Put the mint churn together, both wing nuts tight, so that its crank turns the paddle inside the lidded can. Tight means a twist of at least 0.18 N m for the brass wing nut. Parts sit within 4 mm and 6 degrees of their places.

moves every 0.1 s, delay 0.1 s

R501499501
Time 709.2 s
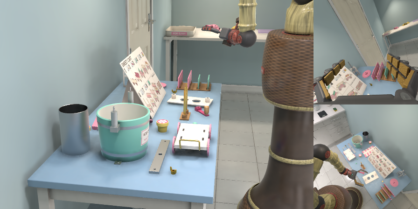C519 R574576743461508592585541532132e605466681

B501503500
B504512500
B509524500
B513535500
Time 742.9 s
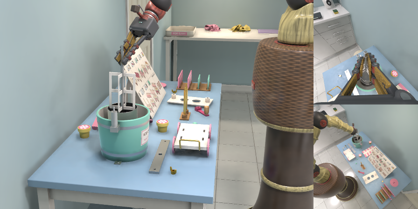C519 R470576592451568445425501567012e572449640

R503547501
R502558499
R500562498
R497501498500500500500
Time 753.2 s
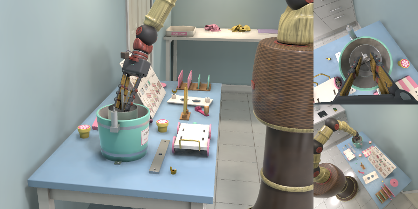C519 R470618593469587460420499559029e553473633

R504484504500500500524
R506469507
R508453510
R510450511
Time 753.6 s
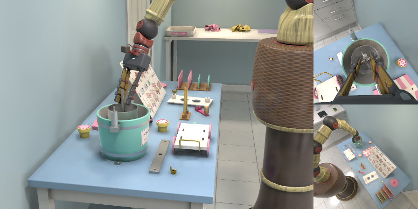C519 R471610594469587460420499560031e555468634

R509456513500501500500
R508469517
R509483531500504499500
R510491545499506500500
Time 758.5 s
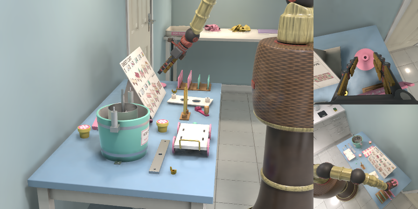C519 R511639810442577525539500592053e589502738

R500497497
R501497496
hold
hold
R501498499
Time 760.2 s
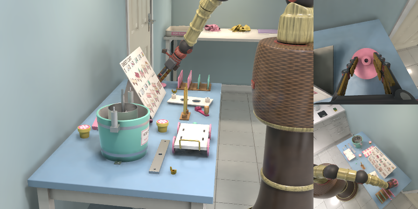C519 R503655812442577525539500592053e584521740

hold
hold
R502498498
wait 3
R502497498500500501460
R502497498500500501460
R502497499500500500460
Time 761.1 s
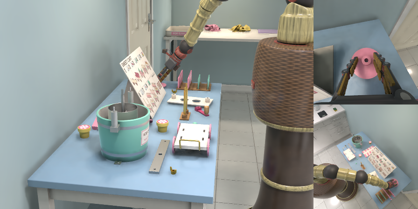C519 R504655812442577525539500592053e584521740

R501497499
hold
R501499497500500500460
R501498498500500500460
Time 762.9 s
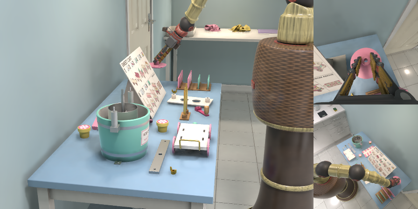C519 R503621810442577525539499592029e586489735

R498441481499497500500
R498443476500496500500
R497446470500496500500
R496451463500496500500
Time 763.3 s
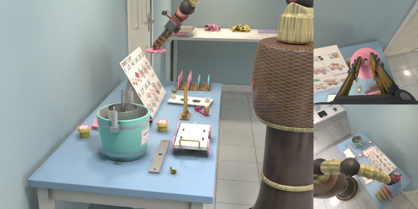C519 R502598803441577523535500594029e589469728

R495457457500495500500
R494465451500494500500
R493471447499493500500
R493478444499492500500
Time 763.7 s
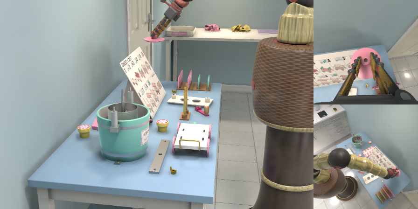C519 R500581786439577519529499596029e592453716

R493483442499491500500
R493488441500491500500
R493491441500491500500
R493494440499491501500e495490479
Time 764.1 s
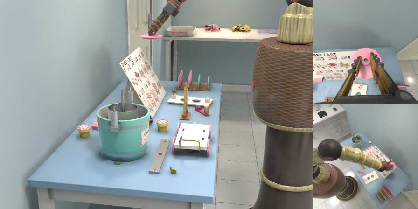C519 R496574764438577512518499598029e593444704

R493496440499491501500e494492480
R492497440500491500500e494494479
R493499440500490500500e493496479
R492497440499490500500
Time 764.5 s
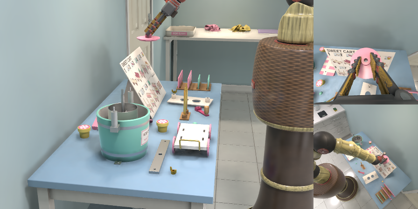C519 R492573739437577504506499600029e592440694

R493497440499490500500
R493498441500490500500
R494499441500490501500
R493498441499490501500
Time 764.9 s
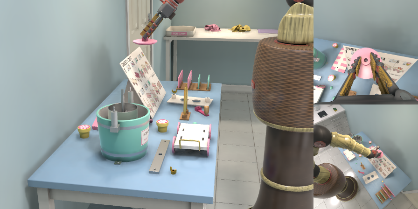C519 R489573715437578496493499600029e591437685

R493499440499490500500
R493499440499489500500
R493500440500489500500
R494499441500489500500
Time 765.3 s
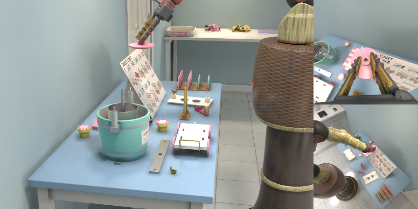C519 R485573691438577487478500598029e589437676

R494499442499490500500
R494499442499490500500
R493500442499490501500
R493500442500489501500
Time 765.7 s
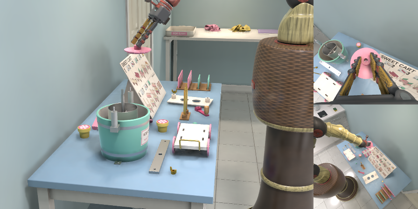C519 R482573667441578478465500594029e586437667

R494500442499489500500
R493500442499490500500
R493501443499490500500
R494502443500490501500
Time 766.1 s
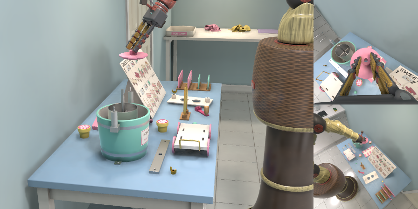C519 R478574642445578469451500587029e582438658

R494503443500491501500
R494503443499491501500
R494504444499491500500
R494506446499491500500
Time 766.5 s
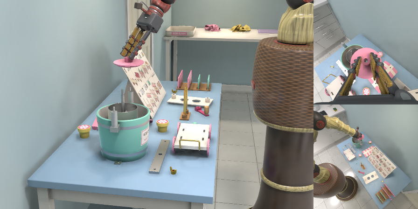C519 R474576618449578463440499580029e578442648

R494510449499492500500
R495513457499494501500
R497515468499495501500
R499515483
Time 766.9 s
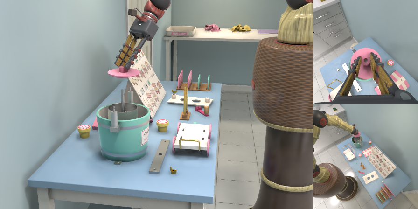C519 R471581597454578457431500573029e572447639

R501514495
R501508501500500500500
hold
hold
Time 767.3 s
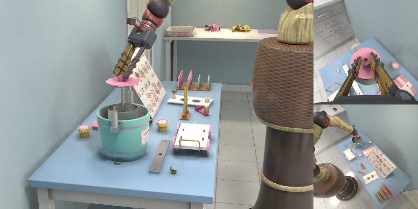C519 R470587592455577455430500571029e568452636

hold
hold
hold
R501498503
R501498504
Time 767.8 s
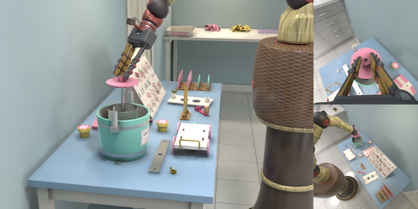C519 R470587592455577455429500571029e568452636

R502499504
hold
hold
R501497501
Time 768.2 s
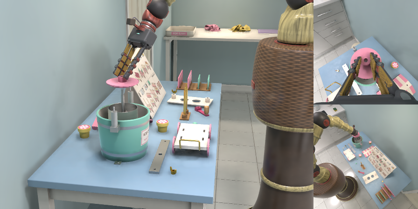C519 R470588593455577455430500571029e568452637

R501498501
R502502502
R502507502
R502510502
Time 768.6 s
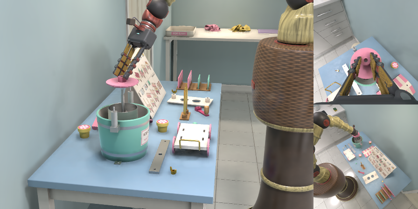C519 R470588593455578455429500571029e568453637

R501511502
R501511502
R502510501
R501505501
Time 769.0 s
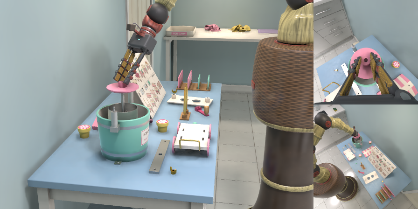C519 R470593593455578455429500571029e566456637

hold
hold
R502498501
R502499501
R502506501
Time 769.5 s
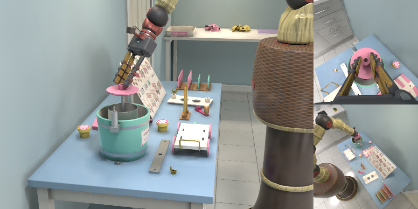C519 R470595593455577455429500571029e565458636

R502514501
R502521501
R502523501
R502522501
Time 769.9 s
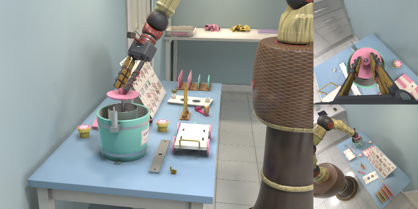C519 R470601593455577455429500571030e563462636

R502518501
R502512501
R502507501
R501504501
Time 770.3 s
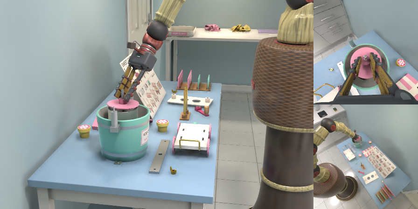C519 R471609593455578455429500571029e561469635

R502504501
R502503501
hold
hold
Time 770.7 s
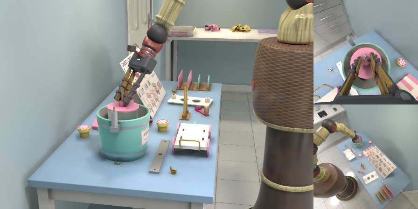C519 R470612593455577455429500571029e560471635

R502498502500500500525
hold
hold
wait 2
R502498501
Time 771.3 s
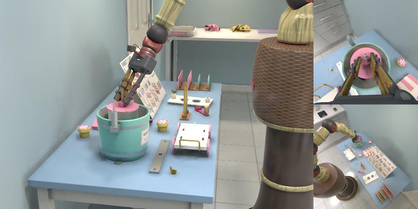C519 R470612593455577455430500571033e560471635

hold
hold
hold
hold
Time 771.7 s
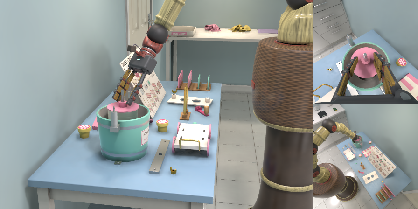C519 R471612593455578455430500571054e560470635

R504484503
R507469505
R512455507504496499500
R521453506509492496500
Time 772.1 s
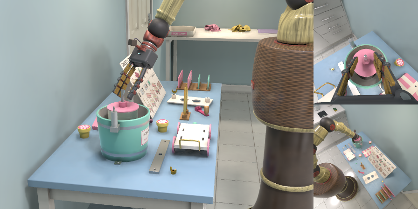C519 R472604594455578456429500571054e563466636

R529459500512490495500
R538473494513489494500
R544487488514488493500
R544495485514488493500
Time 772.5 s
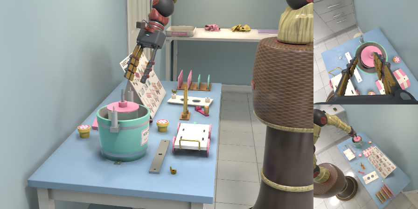C519 R484590593467587464420494559054e570448634

R543504482515488493500
R539510481515488493500
R535519482514487493500
R531526483514487494500
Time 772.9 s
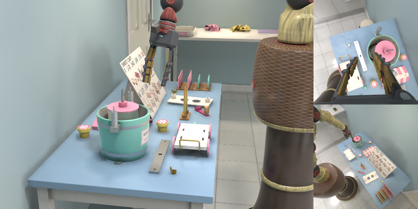C519 R500592585480595478410492543054e574442625

R525535485514488494500
R518541486514489494500
R510548490512490495500
R504552493510491496500
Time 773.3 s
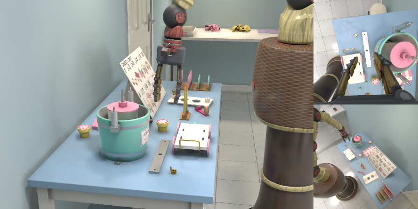C519 R509608578492600495404493526054e570451612

R500553497
R497552499
R495545501
R495539502
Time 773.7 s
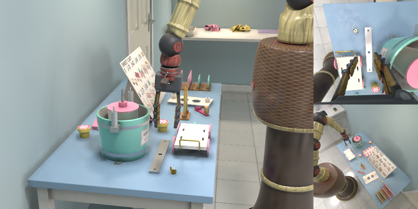C519 R508631576495600501402495520054e562469604

R496528501
R498519501
R499507500
hold
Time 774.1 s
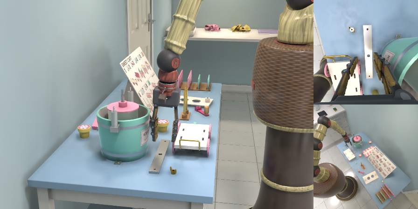C519 R507642576495600501402495520054e557481602

hold
hold
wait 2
R500498501
hold
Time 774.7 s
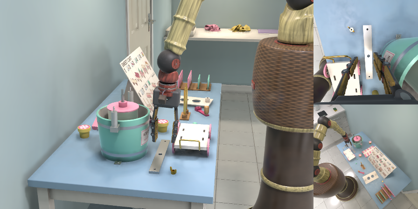C519 R507642576495600501402495520054e557481602

hold
R501498500
hold
hold
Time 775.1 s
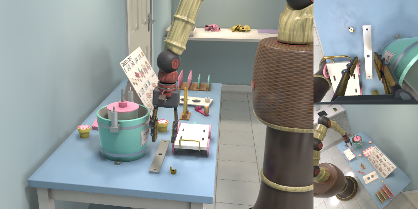C519 R506642576495600500402495520054e557481602

R499509501500499500500
R496521501
R495529501
R494527500
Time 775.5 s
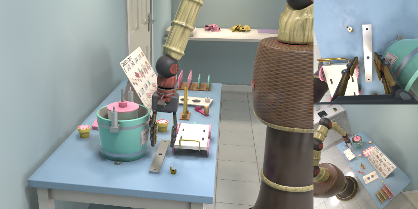C519 R505648576495600501402495519054e555486601

R496523501
R497518501
R499511501
R499506501
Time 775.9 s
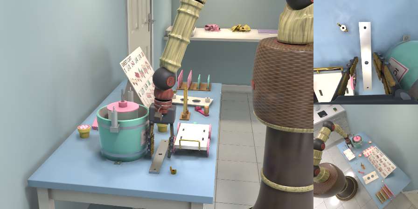C519 R503658576495600501402495519054e552496600

hold
R501500501500499500500
hold
hold
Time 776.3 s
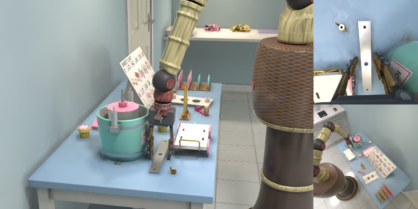C519 R503660576495600501402495518054e552498600

R501498501500500500460
R501498501500500500460
R500498501500500500460
hold
R501498501500501501460
R501498501500501501460
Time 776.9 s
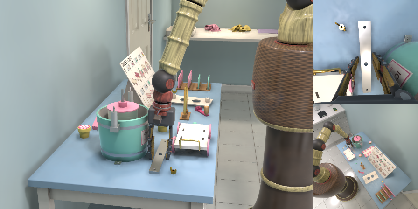C519 R503660576495600501402495518043e552498600

R501498501500500500461
hold
hold
hold
R503483500
